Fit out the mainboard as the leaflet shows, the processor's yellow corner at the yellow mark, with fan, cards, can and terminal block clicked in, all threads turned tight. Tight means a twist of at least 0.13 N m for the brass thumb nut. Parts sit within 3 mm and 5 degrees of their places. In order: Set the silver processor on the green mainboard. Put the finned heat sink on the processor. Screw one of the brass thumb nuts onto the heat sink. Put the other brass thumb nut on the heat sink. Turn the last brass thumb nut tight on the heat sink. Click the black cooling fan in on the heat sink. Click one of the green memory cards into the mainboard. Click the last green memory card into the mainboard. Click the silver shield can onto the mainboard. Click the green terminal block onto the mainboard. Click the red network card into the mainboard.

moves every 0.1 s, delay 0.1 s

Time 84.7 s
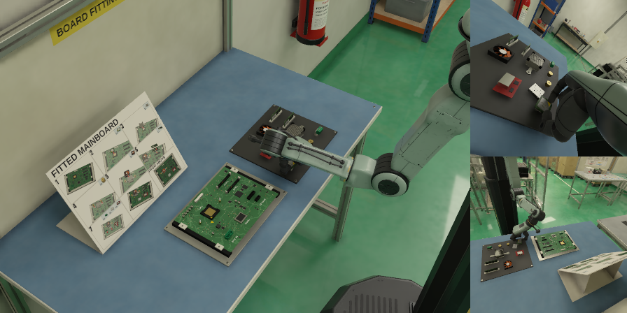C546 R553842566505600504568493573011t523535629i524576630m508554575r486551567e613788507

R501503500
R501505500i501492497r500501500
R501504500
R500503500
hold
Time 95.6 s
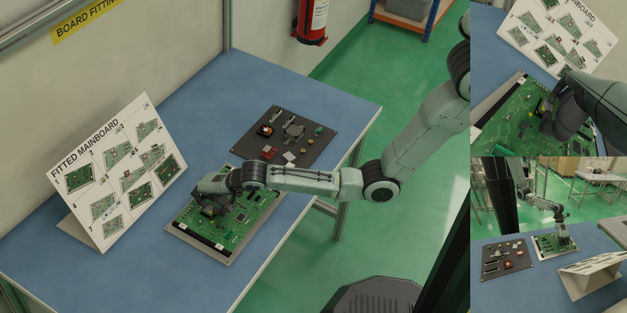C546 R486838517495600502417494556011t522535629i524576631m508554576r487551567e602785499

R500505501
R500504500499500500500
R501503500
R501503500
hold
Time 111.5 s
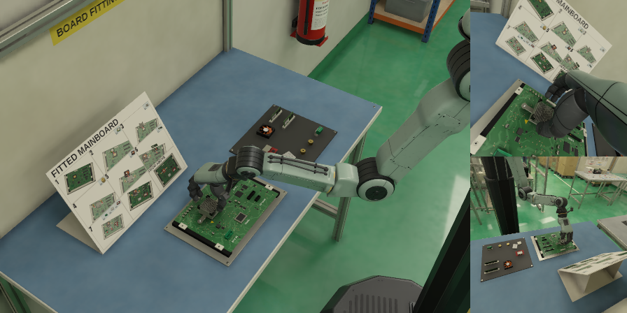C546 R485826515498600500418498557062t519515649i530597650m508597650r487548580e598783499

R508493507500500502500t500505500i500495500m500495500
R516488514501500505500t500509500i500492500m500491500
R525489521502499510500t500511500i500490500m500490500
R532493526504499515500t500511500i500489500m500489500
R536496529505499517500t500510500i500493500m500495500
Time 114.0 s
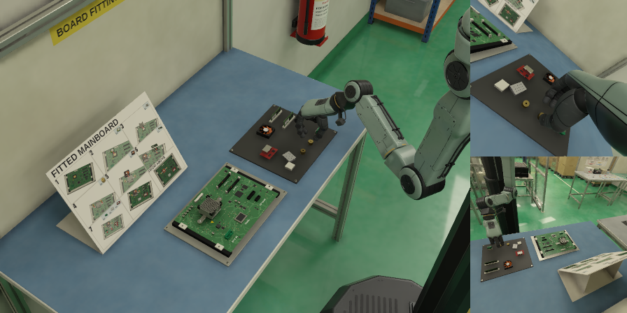C546 R570834595499600500412499548026t520533648i531579650m508578649r486548580e635791508

R502510502
R500506501
hold
hold
hold
R501503499
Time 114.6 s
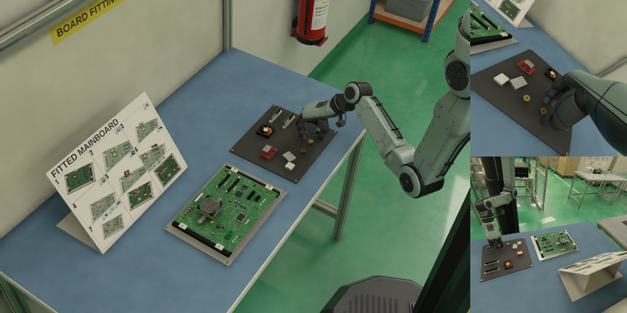C546 R571836596500600500413500548026t520533648i531579650m508578649r486548580e634791508

R501507498
R501509499
R500508500
R500507500
R500506499
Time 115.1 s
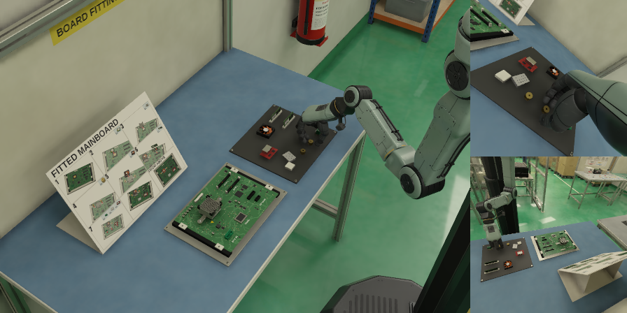C546 R571841595500600499412500548026t520533648i531579650m508578649r486548580e635791507

hold
R500501500
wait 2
Rt500503500i500495499m500497500
Rt500505500i500494499m500496500
Ri500494500
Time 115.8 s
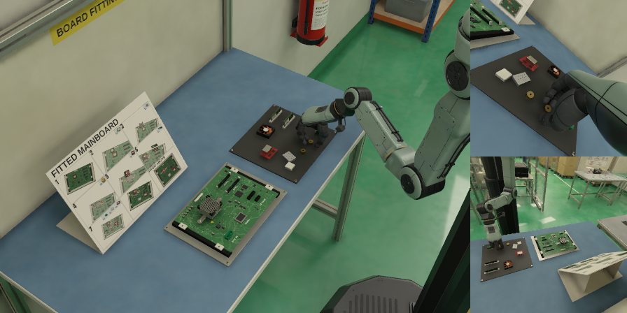C546 R571841595500600499413500548022t520535649i531575650m508576649r486548580e635791507

Rt500505500i500496500m500496500
Rt500504500i500496500m500496500
Rt500504500i500495500m500496500
Rt500505500i500498500m500496500
Rt500505500i500501500m500496500
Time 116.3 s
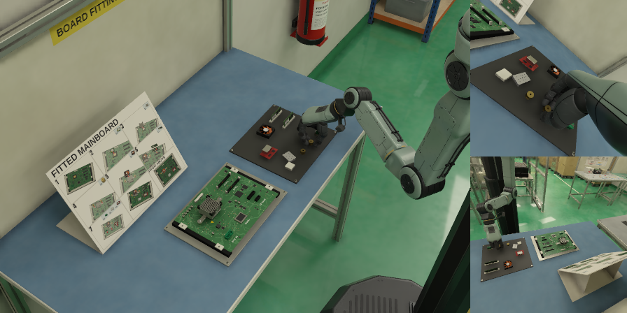C546 R571841595500600499413500548012t520540649i531570650m508571650r486548580e635791507

Rt500503499i500498499m500499500
R500501500t500507497i499495498m500498498r500500498
Rt501512496i499492498m499496497r500500496
Rt501510497
R499494499501499500500t500507498i499496499m500497499r500500496
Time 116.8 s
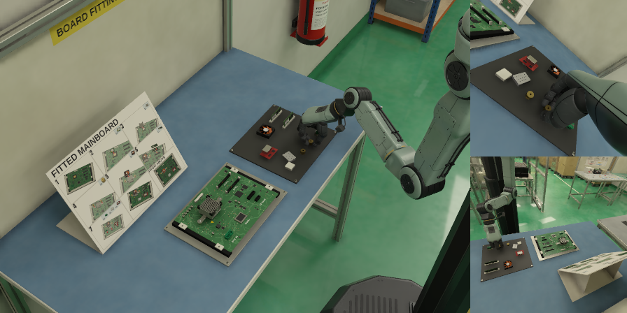C546 R571841595500600499413500548008t520542648i531568650m508570649r486548576e635791507

R497482497502499501500r500500497
R492474491504499503500r500500497
R484473480508498506500r500501497
R476476472511497510500t500508497i499495498m500496498r500501497
R472481468512497512500t500509497m500495498r500501497
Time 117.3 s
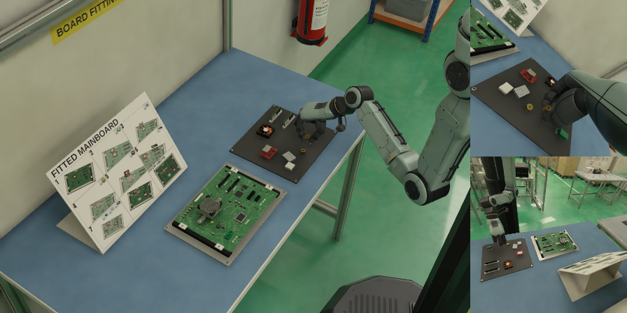C546 R564829588491599511412487545008t520542648i531568650m508570649r486549571e639792498

R469485466509497511500t500510497i499494498r500501497
R466488465505496508500
R464490465501495505500r500501498
R462492464499495504500r500502499
R462493464498495503500
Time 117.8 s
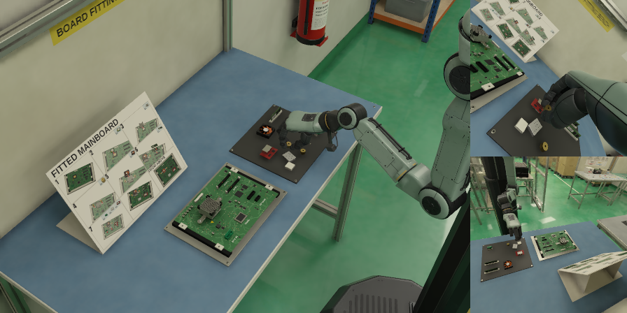C546 R545823569477596518411472537008t520542648i531567650m508570649r486551568e645791491

R462494463498495503500
R462494463498495503500
R462496463497495503500
R462498464497495503500
R462499464498495503500
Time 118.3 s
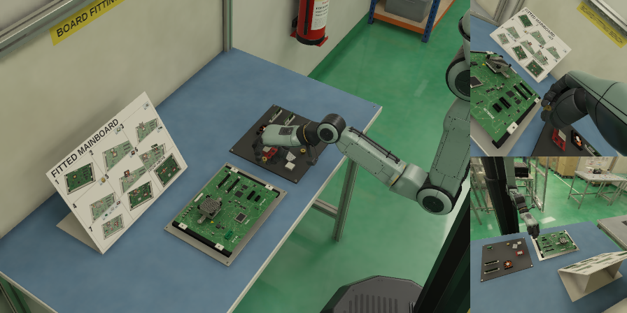C546 R524820549472595513410470530008t520542648i531567650m508570649r486552568e643792496

R462499463498495503500
R462500463498495503500
R461501463498495503500
R462502463498496503500
R462503464498496500500
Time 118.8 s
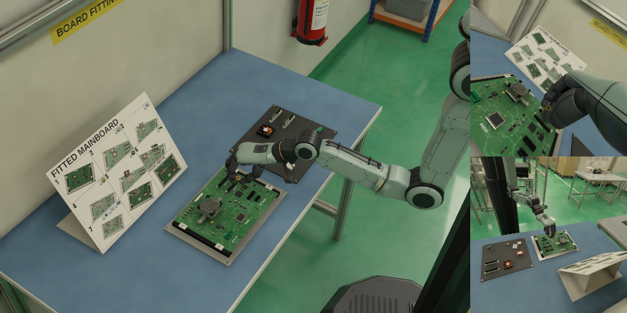C546 R503820528467594508409466524008t520542648i531567650m508570649r486552568e633792499

R462504465497496495500
R463505468496496489500
R467505472496497485500
R471506476497497484500
R475507478498497485500
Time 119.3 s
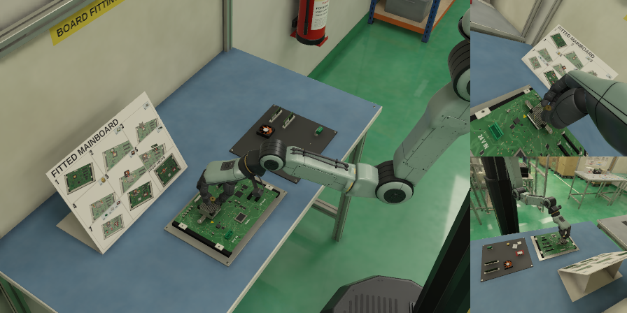C546 R486824512487599501403487519008t520542648i531567650m508570649r486552568e607787501

R480508482499498488500
R485509487499499493500
R491510491499499497500
R496510496
R499507499t501510497m499494497
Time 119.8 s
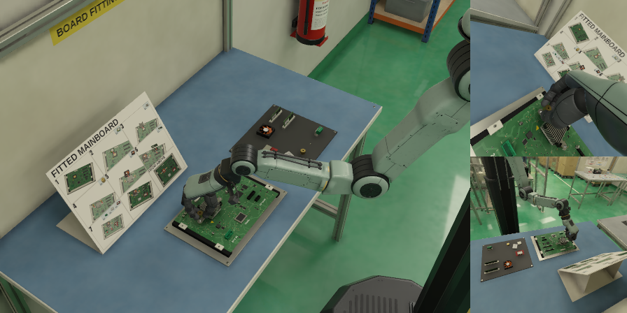C546 R479829505501600500401501517008t520542648i531567650m508570649r486552568e595782500

hold
hold
Rt500506499i499497499m500497499
hold
R500502501500500501500
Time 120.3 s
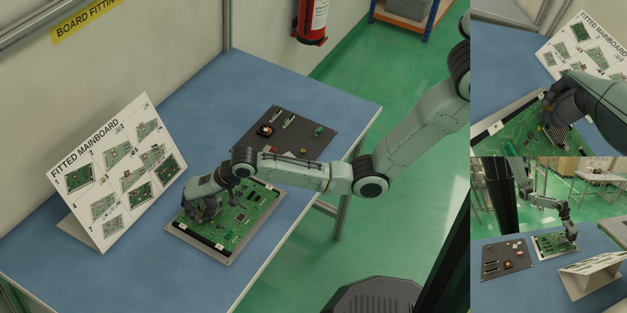C546 R479830505500600500401500517008t520542648i531568650m508570649r486552568e595782500

R500504501498500503500t500507498
R501505501498501503500
R501505501499501502500
R500504500
R500504500
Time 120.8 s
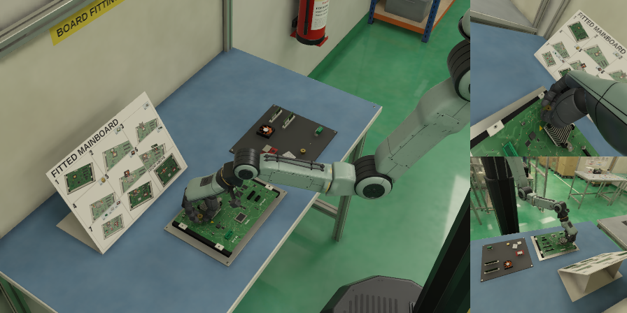C546 R479832505496600497402497518008t520542648i531568650m508570649r486552568e597783500

R499503500
R500503500
R500502500500506500500t499508498i499495499
R500502500500517500500t500509497i499495498m500496498
R500501500500524500500t500510497i499494498m500495498
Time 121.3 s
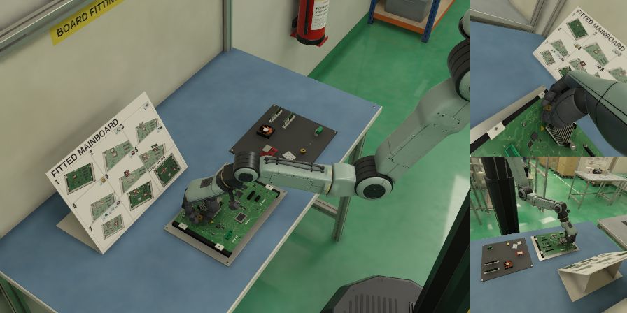C546 R479833505496600498404497529008t520542648i531568650m508570649r486552568e597783499

R500501500500518500500i499495498
hold
hold
hold
Rt500506498i499497499m500497499
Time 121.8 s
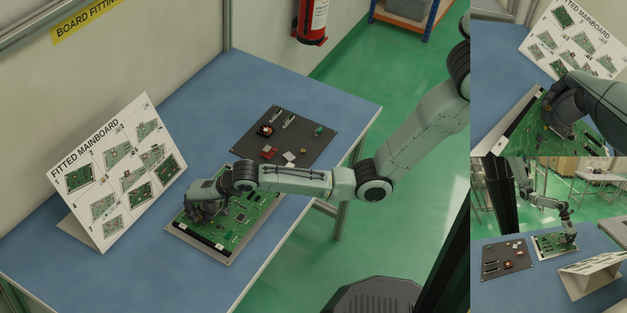C546 R479833505495600498410497543008t520542648i531567650m508570649r486552568e596782497

Rt500501500i500499500m500499500
Rt500499500i500501500m500501500
hold
Rt500499500i500501500m500502500
Ri500501500
Rt500496500i500505500m500505500
Rt500494500i500510500m500506500r500498505
Rt500495500i499510500r500497508
R500500500i499505500m500502501r500497508
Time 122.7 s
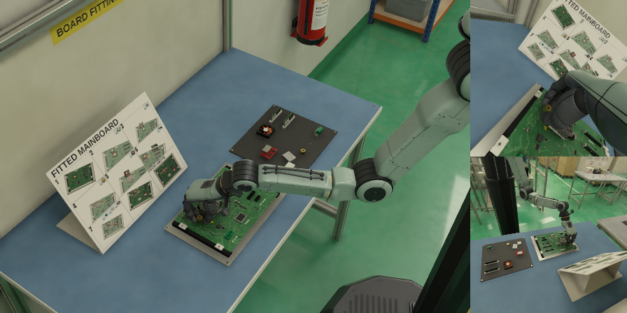C546 R479834505495600498410497543021t519536649i531576650m508576649r487551570e596782497

R501500496501499499500i499500500r500499506
R504499489502495496500i500498500r500499504
R506498489502493496500r500500503
R508498499
R503500510500499499500r500500501
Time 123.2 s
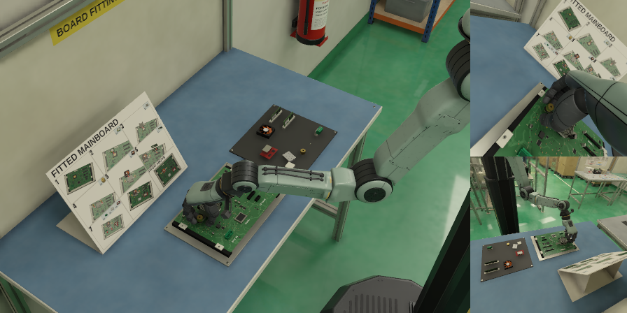C546 R480833503499600501407499538027t519534648i530577650m508583652r487548579e597783497

R489500521m500493497
R480500519m500495498
R484500502m500499500
R489500488m500501501
R487500483t503505500
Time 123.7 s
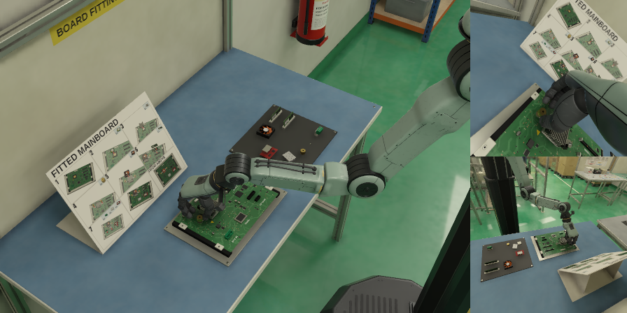C546 R475833508501600500407501537029t515529649i531577650m508576650r487548580e590779498

R492500480t506508499
R510500477t507512499
R523500483
R520500500t500501500
R511499513t499498500
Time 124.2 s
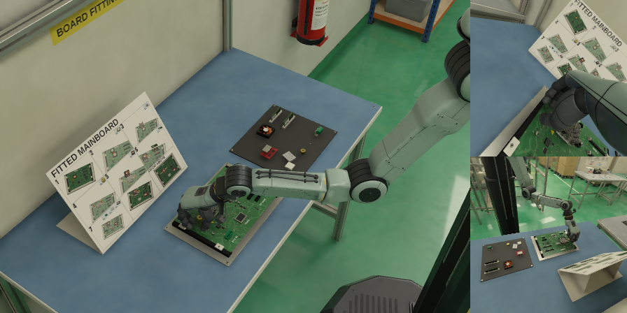C546 R479833498500600501407500537022t521537648i531577650m508578650r487548580e595782496

R509501517t498498500
R504502519m499493497
R490502523m499491497
R481500519m500494498
R485499501m500499500
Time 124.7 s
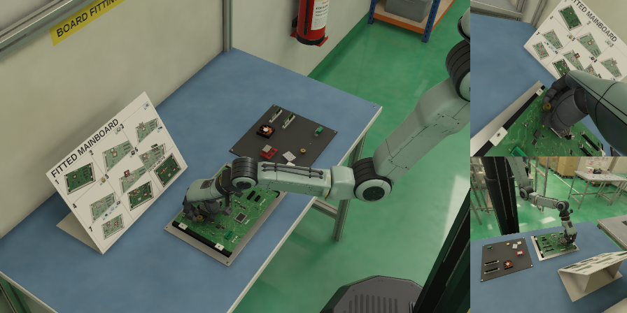C546 R478833508500600501407500537023t519535648i531578650m508577649r487548580e592780499

R489500487m500502501
R486500483t504504500
R492499481t507507499
R511499477t508512499
R523501483
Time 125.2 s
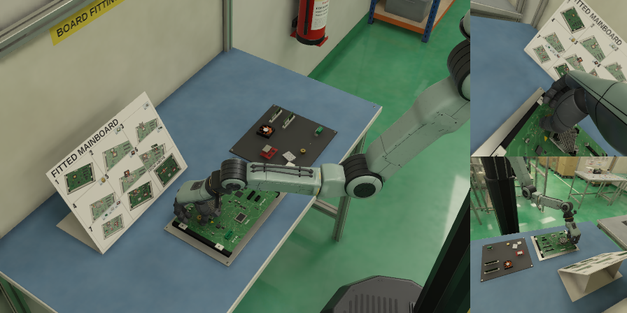C546 R474833501500600501407500537026t519533649i531577650m508578650r487548580e591780496

R519500500t500501500
R511499513t498498500
R509501517m500497499
R504502519m499493497
R490501523m499491497
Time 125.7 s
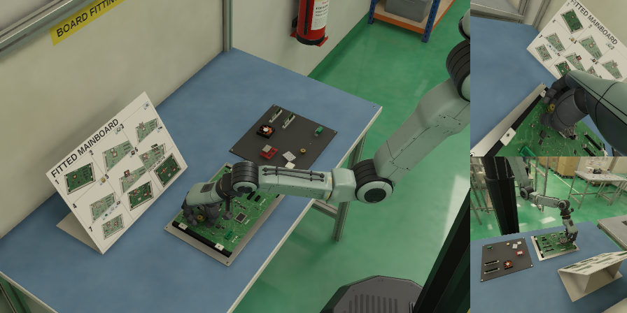C546 R481833503500600501407499537027t520535648i531577650m509583652r487548580e597783497

R481500518m499494498
R485500501m500499500
R489500487m500502501
R486500483t503504500
R492500481t507508499
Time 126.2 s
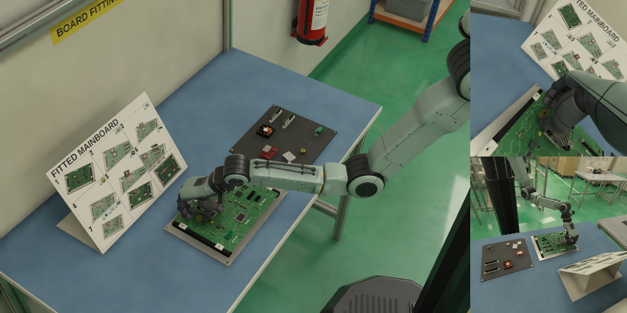C546 R474833506501600501407501537032t513527649i531577650m508577650r487548580e589779498

R511500477t508512499
R523500483t503507499
R519500500t500501500
R512499513t498498500
R509501516
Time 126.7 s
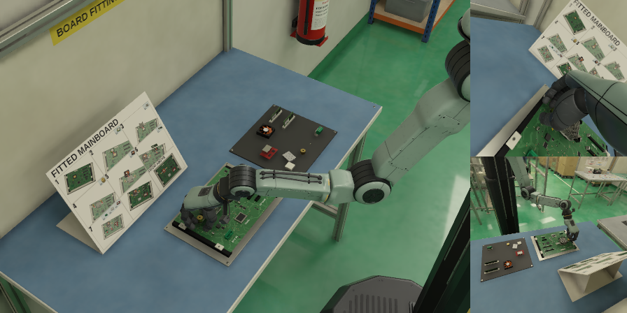C546 R479833499499600501407499537024t521537648i531577650m509582651r487548580e596782496

R504502519m499493497
R490502524m499491497
R481500518m500494498
R484499500m500499500
R489500487m500501501
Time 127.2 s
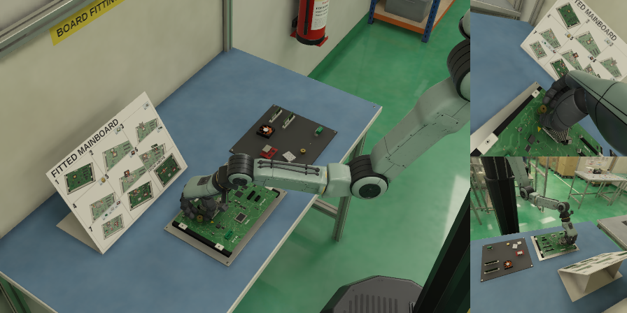C546 R476833509501600500407500537026t518531649i531578650m508576649r487548580e591780499

R487500483t503505500m500502501
R493500480t508508500
R510499477t508512499
R523500483
R519500500t500501500
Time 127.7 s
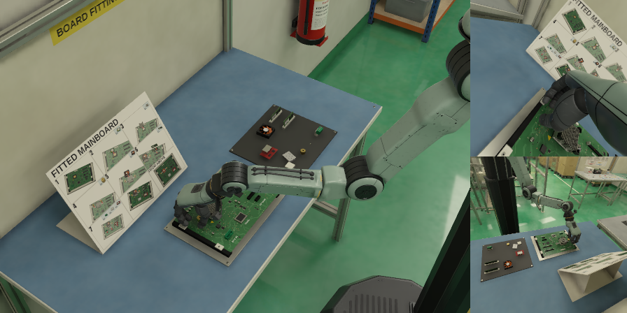C546 R476834499500600501407500537023t521536649i531577650m508578650r487548580e594781495

R511500513t498498500
R509501517
R510502514m499493498
Rm499491497
Rm500491497
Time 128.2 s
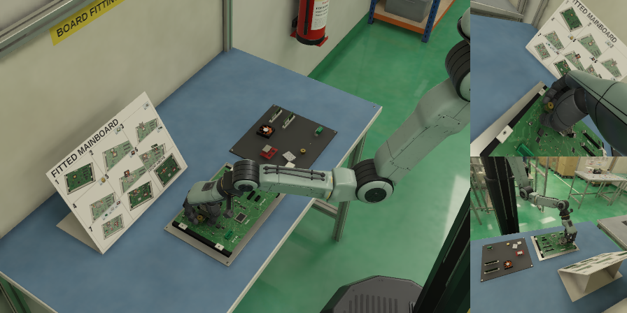C546 R481833504500600500407499537027t519535649i531579650m508582651r487548580e598783497

Rm500491497
Ri499496499
R497501506i499495499m500490496
R486500517m500490496
R480500517i499495499
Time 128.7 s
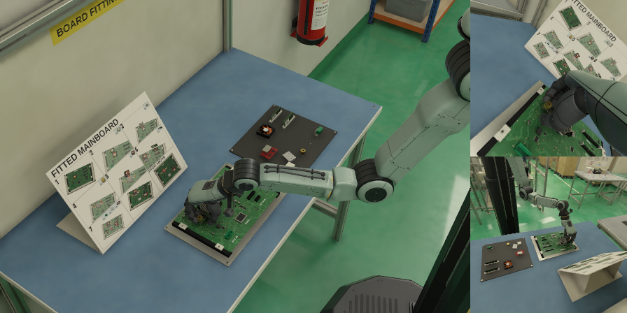C546 R480834506500600501407500537023t519535649i531578650m508574648r487548580e594782498

R484500500i500499500m500503501
R489500487i500501500m500505502
R487500483t504505500m500505503
R492500481t507508499i500502500m500503501
R510500477t508512499
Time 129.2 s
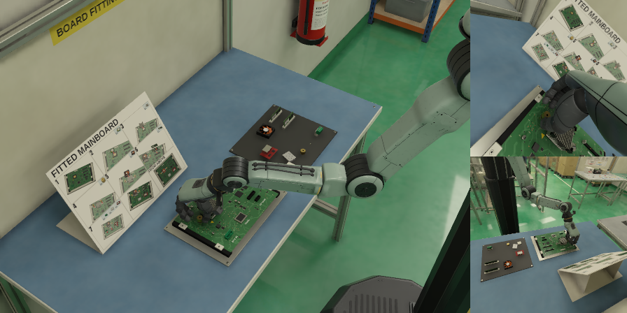C546 R473833503501600501407500537030t517527650i530577650m508577650r487548580e588778497

R523501483t503506499
R520500500t499500500
R512499513t498498500
R509500517
R503502520m499493498
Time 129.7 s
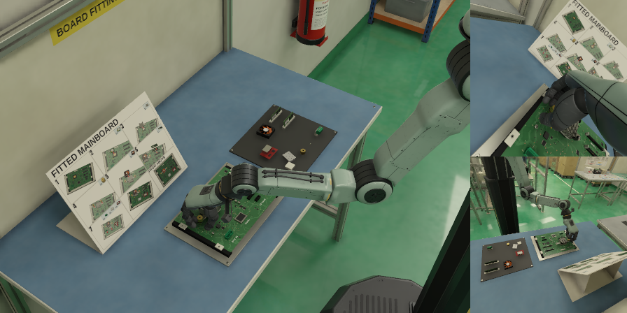C546 R480833501499600501407499537027t520535648i531578650m509585651r487548580e597783497

R490502524m499490498
R482499518
R485499500m499500500
R488500486m500502500
R486500483
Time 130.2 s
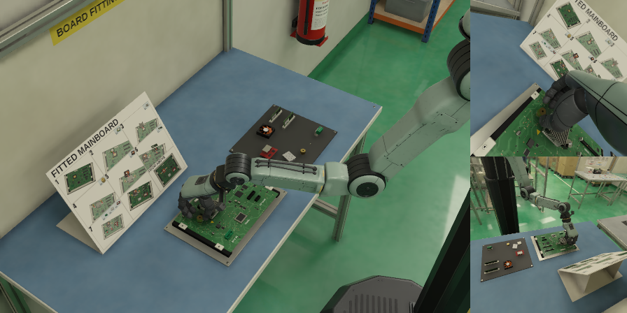C546 R475834508501600501407500537028t515530649i531578650m508576649r487548580e590779498

R492500480t507508499
R511500477t508512499
R523501483t503507499
R519500500t500501500
R512499512t498498500
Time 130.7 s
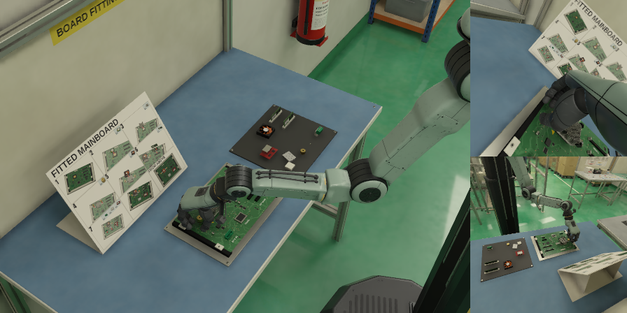C546 R479834498500600501407500537022t521537648i531578650m508578650r487548580e595782496

R509500516
R504502520m499493498
R490502524m498491497
R481500518m499494498
R485499500m500499500
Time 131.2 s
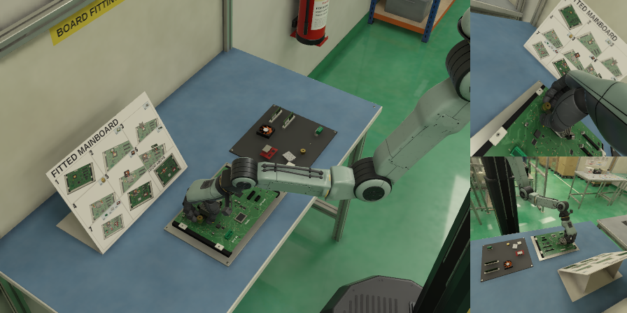C546 R478834508500600500407500537024t519535648i531578650m508577649r487548580e592780499

R489500487m500501501
R486500483t503505500
R492500480t508508500
R511499477t508513499
R524501483t503507499
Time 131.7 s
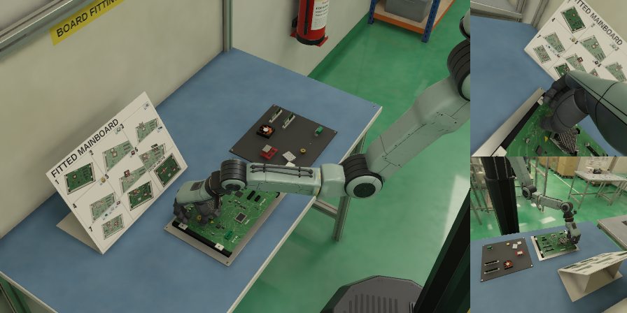C546 R473833501500600501407500537025t519533649i531578650m508577650r487548580e591780496

R519500500t499500500
R511499512
R509501517m500498499
R504502520
R491501524t500499500m499491497
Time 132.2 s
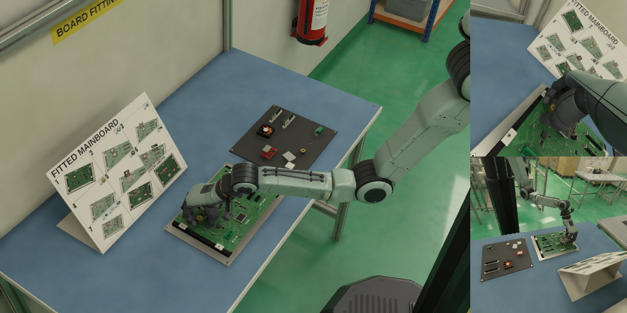C546 R481834503500600501407499537026t520536649i531578650m509583651r487548580e597783497

R481499518
R484500500m500499500
R488500486m500501501
R487500483t503505499
R493500480t508509499m500501500
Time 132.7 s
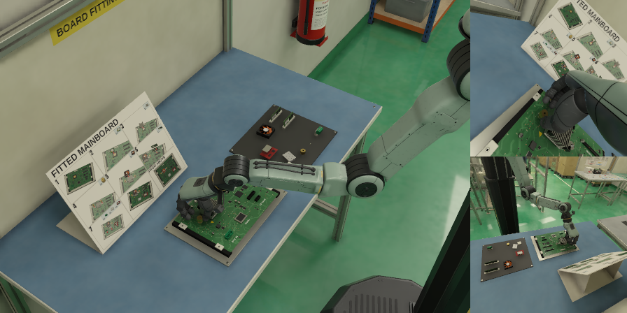C546 R474834506501600501407501537033t513526649i531578650m508577650r487548580e589779498

R511499477t508513498
R523501483t503507499
R519500500t499500500
R512499512
R509501516t498497501
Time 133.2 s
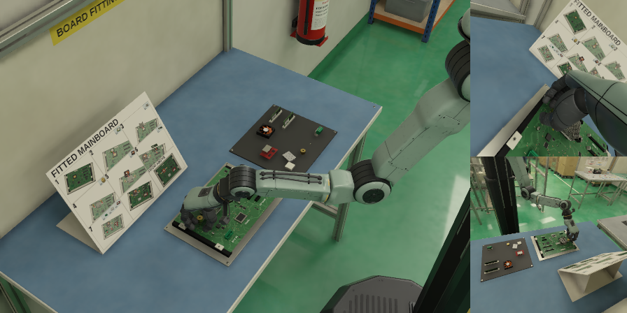C546 R479833499499600501407499537024t521537648i531578650m509582651r487548580e596782496

R504502520m499493498
R490501524m499491497
R481499518m500494499
R485500500m500499500
R489501487m500501500
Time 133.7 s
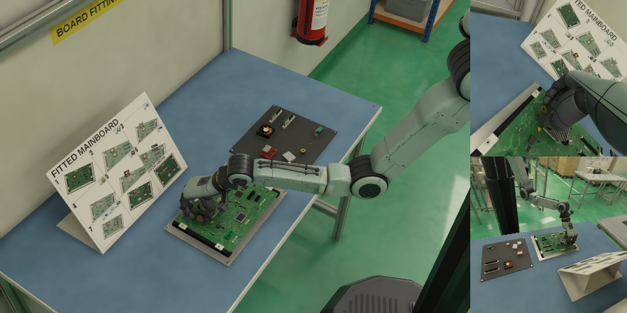C546 R476834509500600500407500537027t518531649i531578650m508576649r487548580e591780499

R487500483t503505499m500502500
R493500480t507508499
R510500477t508513498
R523501483t503507499
R519500500t500501500
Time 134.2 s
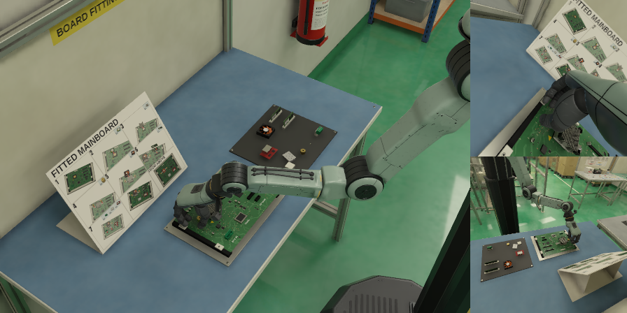C546 R476834499500600501407500537023t521536648i531578650m508577649r487548580e594781495

R512499512t499498500
R509500516
R509502514t499498500m499494498
R507501508m499491498
Rm499491498
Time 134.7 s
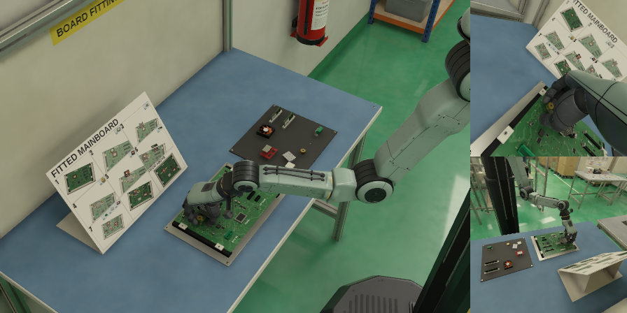C546 R481834504500600500407499537027t520535648i531579650m508583651r487548580e597783497

Ri500497500m499491498
Rm500491497
Ri499495499m500490497
Ri499495499
R498501504i499494499m500491497
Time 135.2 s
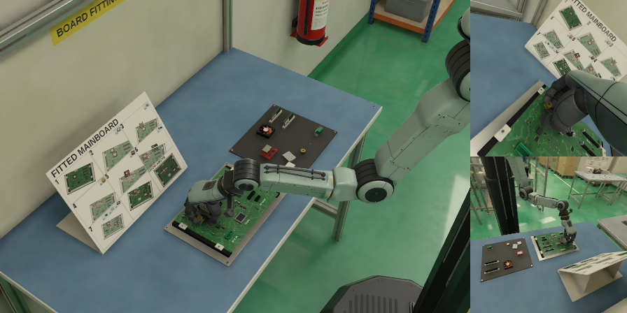C546 R481834504500600501407499537026t520535648i531580650m508579651r487548580e597783497

R486501515
R481500516i499495499m500494497
R485500501i499499500m500503501
R489500488i500502500m500506502
R486500484t503505500i500503500m500506502
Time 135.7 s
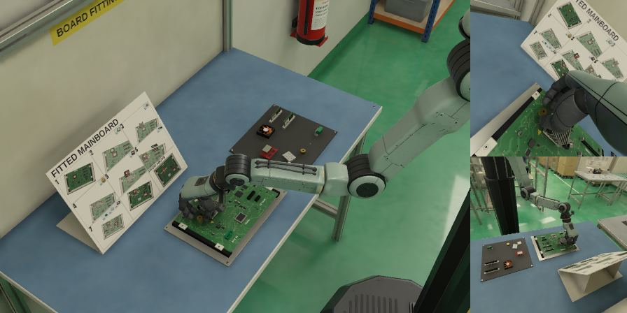C546 R475834507501600501407501537026t515529649i530575650m508573648r487548580e590779498

R492500481t506508500
R511500477t506512499
R524501483t502506499
R519499500t499500499
R511499513t498498500
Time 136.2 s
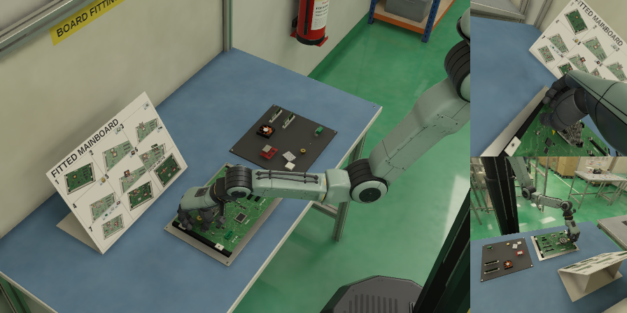C546 R479834498500600501407500537022t521537648i530577650m508578650r487548580e595782496

R509501517
R504502520
R490501524m499491497
R481499518m500494498
R485500500m500499500
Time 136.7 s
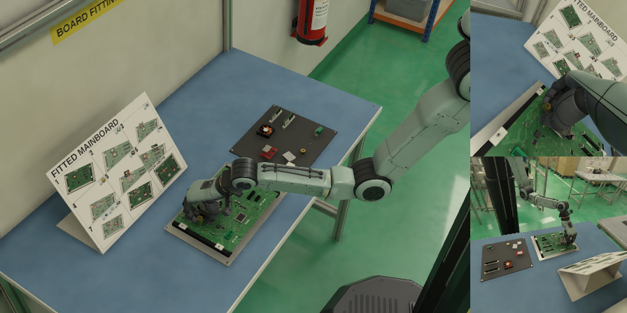C546 R478834508500600501407500537024t519535649i530578650m508577649r487548580e592780499

R489501487m500501501
R486500483t504505500
R492500480
R511500477t509512499
R523501483t503506499
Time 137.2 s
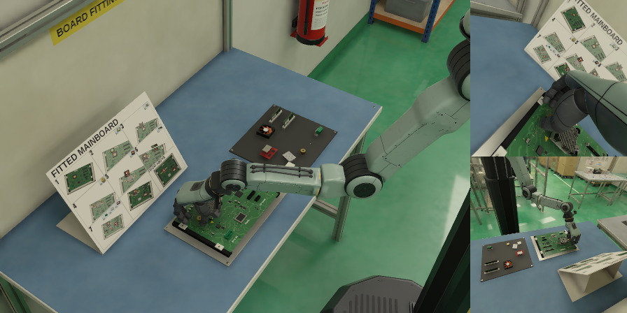C546 R473834501500600501407500537025t519533649i530578650m508577650r487548580e591780496

R519500500t500501499
R512499512t498498500
R509501517
R509502516
R508502511m498491497
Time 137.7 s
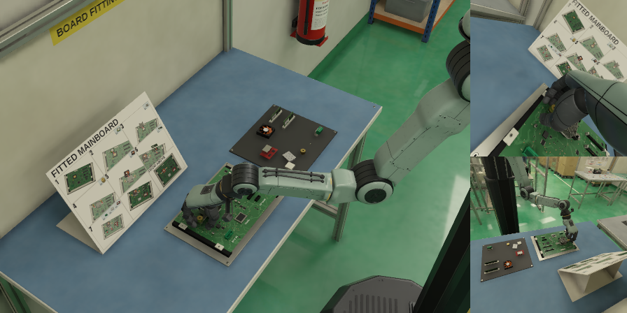C546 R480834502499600501407499537028t520535649i530577650m509585652r487548580e597783497

R505500503m499490496
Ri500499500m499490496
Ri499498500m500489496
R500500500500503499500i499497500m500489496
R496500499500509499500m500489496
